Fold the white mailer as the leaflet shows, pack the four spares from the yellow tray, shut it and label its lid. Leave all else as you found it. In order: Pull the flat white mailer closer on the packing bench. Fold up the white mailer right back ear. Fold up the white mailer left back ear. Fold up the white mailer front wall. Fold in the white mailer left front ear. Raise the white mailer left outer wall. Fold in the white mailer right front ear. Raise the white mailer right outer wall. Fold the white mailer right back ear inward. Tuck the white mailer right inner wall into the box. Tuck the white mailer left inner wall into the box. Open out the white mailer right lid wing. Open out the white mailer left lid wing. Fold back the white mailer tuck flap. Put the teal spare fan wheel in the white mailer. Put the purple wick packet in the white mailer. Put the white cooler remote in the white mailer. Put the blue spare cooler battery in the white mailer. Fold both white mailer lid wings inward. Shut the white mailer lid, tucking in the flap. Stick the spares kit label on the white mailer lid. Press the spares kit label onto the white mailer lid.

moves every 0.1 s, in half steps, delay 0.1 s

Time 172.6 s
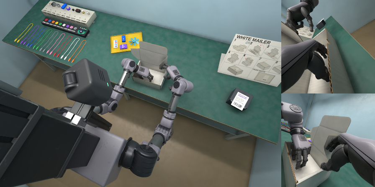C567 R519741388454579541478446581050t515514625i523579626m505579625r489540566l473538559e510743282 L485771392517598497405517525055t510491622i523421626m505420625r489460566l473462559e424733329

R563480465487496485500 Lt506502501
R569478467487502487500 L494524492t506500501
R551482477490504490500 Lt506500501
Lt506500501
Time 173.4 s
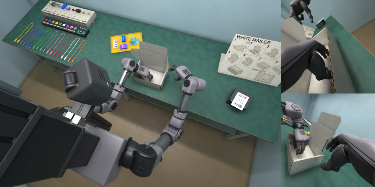C567 R534736381463587532471457585050t515515625i523579625m505580625r489540566l473538559e524737281 L484771393517599497405517525051t514487622i523421626m505420625r489459566l473462559e423733329

R501502494 Lt506498502
R504502493 Lt506497502
hold
Lt506497501
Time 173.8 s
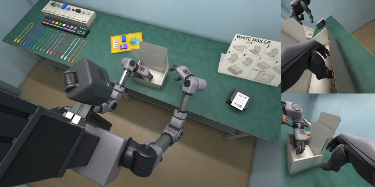C567 R535736381463587532471457585050t515515625i523579625m505580625r489540566l473538559e525736280 L485771393517599498405517525051t515486624i523421626m505420625r489459566l473462559e424733330

hold
Lt505496501
R499498485498498498500
R494486462497494493500
R489476440495490487500 L504522484495500493500
R487470431493486484500 L511512488494500488500
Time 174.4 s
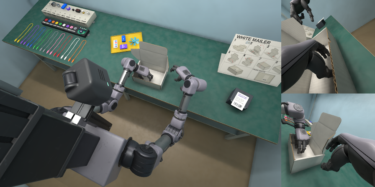C567 R534735378464588531469458585050t515514625i523579625m505580625r489540566l473538559e526737279 L484771393517599498405517525050t515486624i523421626m505420625r489459566l473462559e424733330

R484472435493486484500 L516492491493500486500
R480474444493484486500 L514458493492500488500
R471484467495482487500 L502420498495498493500t499499500
R455498500498480489500 L487398503498494498500t496502500
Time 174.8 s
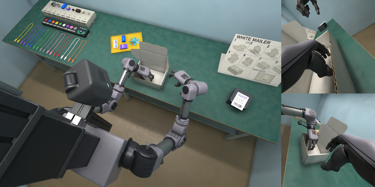C567 R531730364472593524456466583050t515514625i523579625m505580625r489540566l473538559e529737273 L487768391522597494406523525047t520483625i523421626m505420625r489460566l473462559e423732331

R439512525498478489500 L475398502500490498500
R428526547498476491500 L462414504500488500500t497502500
R418532563500474492500 L449428515498484500500
R416534569502474492500 L432452536498480500500
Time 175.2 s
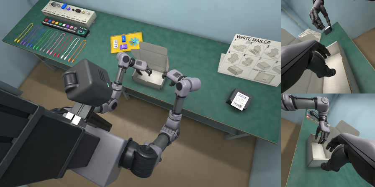C567 R520731368476595519441471575050t515514625i523579625m505580625r489540566l473538559e517739284 L482747392524597496405524519049t516485625i523421626m505420625r489460566l473462559e423732331

R417534567502474492500 L417470549500476500500
R422538562500476492500 L412480554500474500500
R432546554500478492500 L414484552500474500500
R449562544501482494500 L412484554500474500500
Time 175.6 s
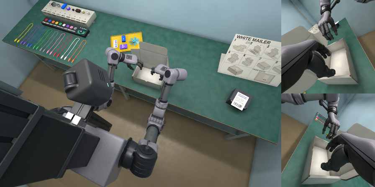C567 R503739382478596515427474563050t515514625i523579625m505580625r489540566l473538559e498734299 L466739401524597500403524502049t515485625i523421626m505420625r489460566l473462559e411735337

R465578529501488496500 L411484556500472500500
R483594512 L415484556500472500500
R495600503500500498500 L421484560500472498500
R504592499501500496500 L428482572501470496500
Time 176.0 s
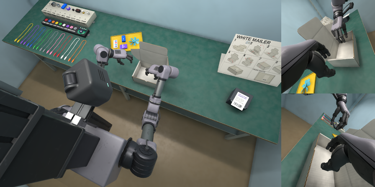C567 R494754388480597513420476555050t515515625i523579625m505580625r489540566l473538559e491733302 L448735413524597504404524483049t515485625i523421626m505420625r489459566l473462559e394735343

R507574497499500494500 L448486576499470496500
R509560496497500493500 L482494578497472497500
R509546496497500493500 L518504572497476497500
R507530497 L556516562492480498500
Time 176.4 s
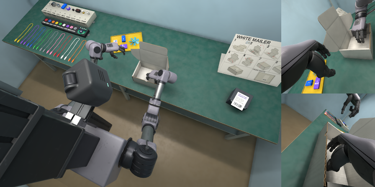C567 R495770388483598512419479555049t515515624i523579625m505580625r489540566l473538559e491735300 L437733429525597508411526463049t515485625i523421626m505420625r489460566l473462559e386730349

Rt497496500 L577524540490486500500
Rt495493501 L589528504490494500500
Rt494492501 L581524478494498499500
Rt493491502 L550516479
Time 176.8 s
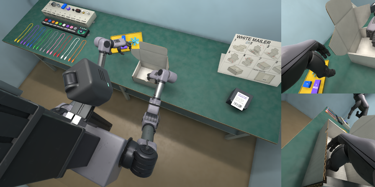C567 R497771388486598511419482556045t519520623i523579625m505580625r489540566l473538559e491734300 L451736437526597504415524453049t515485625i523421626m505420625r489460566l473462559e400724353

Rt492490502 L514506491500500500500
Rt491488502
Rt491487501
Rt490488500 L492502490498502498500
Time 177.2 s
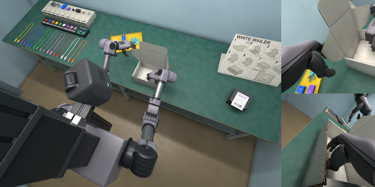C567 R497771388486598510419483556046t518518624i523579625m505580625r489540566l473538559e490734300 L457738435526596503416524452049t515485625i523421626m505420625r489460566l473462559e404725350

Rt490487500 L473504467498504489500
Rt489486500 L462506442498508483500
L474510424497514477500
Rt489486500 L501510422496518472500
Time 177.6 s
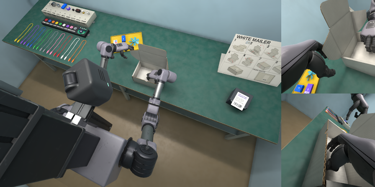C567 R496771388486598510419483556047t517517624i523579625m505580625r489540566l473538559e490734300 L453739429532595502416529454050t515485625i523421626m505420625r489460566l473462559e398731347

R501526494t489486500 L531510427495522470500
Rt488485500 L554508443495520470500
R502526492 L567508458494512472500
R501526488t488485499 L570510473496498474500i500498500
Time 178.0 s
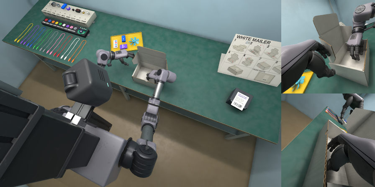C567 R496771388486599510419483556048t516516624i523579625m505580625r489540566l473538559e490734300 L458740415550586494418545465049t515485625i523422625m505420625r489460566l473462559e392739339

R502528484 L565510484497482477500
R500528484t491484499 L545508490498480483500i500498500
Rt494484499 L503502497500498498500
R502526492t496483499 L462496506502514511500
